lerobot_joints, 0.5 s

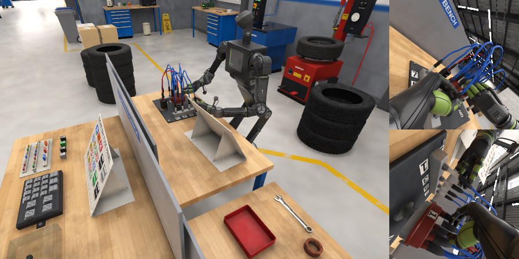R joints 13 27 -48 122 -37 -48 -25, 501 -93 980, 92 -38 -10, 39 92 3, 19, tips 14 30 125, 24 64 125, 7 64 125, -10 40 62, -22 40 56. L joints 11 25 -25 92 119 -39 -2, 457 30 947, -17 -99 2, -98 17 -5, 7, tips 21 -38 124, 19 -62 127, 4 -59 125, -10 -43 56, -22 -42 51. Torso joints 457. Base. Camera 1115 1297 1708, -37 -72 -59, -89 46 0
{"right_j1.pos": 13.4, "right_j2.pos": 26.7, "right_j3.pos": -47.6, "right_j4.pos": 121.8, "right_j5.pos": -37.0, "right_j6.pos": -47.5, "right_j7.pos": -24.6, "right_grip.pos": 20, "right_thumb_x.pos": 14.2, "right_thumb_y.pos": 29.5, "right_thumb_z.pos": 124.6, "right_index_x.pos": 24.4, "right_index_y.pos": 64.0, "right_index_z.pos": 125.4, "right_middle_x.pos": 6.7, "right_middle_y.pos": 63.8, "right_middle_z.pos": 125.4, "right_ring_x.pos": -10.1, "right_ring_y.pos": 40.4, "right_ring_z.pos": 61.6, "right_little_x.pos": -21.8, "right_little_y.pos": 39.6, "right_little_z.pos": 56.0, "left_j1.pos": 11.1, "left_j2.pos": 25.1, "left_j3.pos": -24.9, "left_j4.pos": 92.0, "left_j5.pos": 119.2, "left_j6.pos": -39.4, "left_j7.pos": -2.1, "left_grip.pos": 8, "left_thumb_x.pos": 20.9, "left_thumb_y.pos": -38.4, "left_thumb_z.pos": 123.6, "left_index_x.pos": 19.4, "left_index_y.pos": -62.2, "left_index_z.pos": 126.7, "left_middle_x.pos": 3.9, "left_middle_y.pos": -59.3, "left_middle_z.pos": 125.5, "left_ring_x.pos": -10.2, "left_ring_y.pos": -43.0, "left_ring_z.pos": 55.8, "left_little_x.pos": -22.1, "left_little_y.pos": -42.0, "left_little_z.pos": 51.1, "t1.pos": 457.4, "forward.pos": 0.0, "left.pos": 0.0, "turn_left.pos": 0.0}

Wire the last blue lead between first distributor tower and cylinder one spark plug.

{"right_j1.pos": 13.3, "right_j2.pos": 26.8, "right_j3.pos": -47.6, "right_j4.pos": 122.0, "right_j5.pos": -37.0, "right_j6.pos": -47.6, "right_j7.pos": -24.7, "right_grip.pos": 19, "right_thumb_x.pos": 14.5, "right_thumb_y.pos": 29.8, "right_thumb_z.pos": 124.6, "right_index_x.pos": 23.7, "right_index_y.pos": 63.1, "right_index_z.pos": 125.3, "right_middle_x.pos": 7.0, "right_middle_y.pos": 63.7, "right_middle_z.pos": 125.5, "right_ring_x.pos": -10.1, "right_ring_y.pos": 40.3, "right_ring_z.pos": 65.2, "right_little_x.pos": -21.2, "right_little_y.pos": 38.9, "right_little_z.pos": 60.0, "left_j1.pos": 10.1, "left_j2.pos": 24.8, "left_j3.pos": -25.1, "left_j4.pos": 91.1, "left_j5.pos": 118.9, "left_j6.pos": -40.0, "left_j7.pos": -3.2, "left_grip.pos": 0, "left_thumb_x.pos": 19.8, "left_thumb_y.pos": -72.4, "left_thumb_z.pos": 104.9, "left_index_x.pos": 19.4, "left_index_y.pos": -36.2, "left_index_z.pos": 115.7, "left_middle_x.pos": 5.1, "left_middle_y.pos": -40.1, "left_middle_z.pos": 115.1, "left_ring_x.pos": -10.3, "left_ring_y.pos": -43.2, "left_ring_z.pos": 55.4, "left_little_x.pos": -21.7, "left_little_y.pos": -42.0, "left_little_z.pos": 51.2, "t1.pos": 457.1, "forward.pos": 0.1, "left.pos": 0.1, "turn_left.pos": 0.0}
